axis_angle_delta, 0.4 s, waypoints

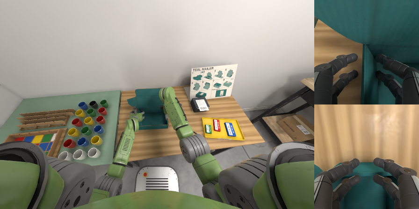R 505 -90 96, 1 -13 -99, -100 -6 -1, 25, tips 18 -20 147, 18 21 147, -18 20 146, -18 -21 146. L 549 157 48, 74 3 -67, 4 -100 1, 33, tips 19 24 147, 18 -25 146, -18 -24 147, -18 25 146. Base. Head 0 54. Camera 101 0 801, 58 0 -81, 0 -100 0

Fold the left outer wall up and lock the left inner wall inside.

right position: -0.1 -0.2 -0.9; rotation: -0.79 0.59 -0.15 0.8; gripper: 2.5; thumb: 0.0 0.1 0.0; index: 0.0 0.0 0.0; middle: 0.0 0.2 0.2; ring: 0.0 -0.5 0.2
left position: 0.2 0.2 -0.3; rotation: -0.53 -0.72 -0.45 2.2; gripper: 0.0; thumb: 0.0 -2.1 -0.9; index: 0.0 2.9 -1.2; middle: 0.0 3.0 -1.3; ring: 0.0 -3.0 -1.2
base: 0.0 0.0 0.0
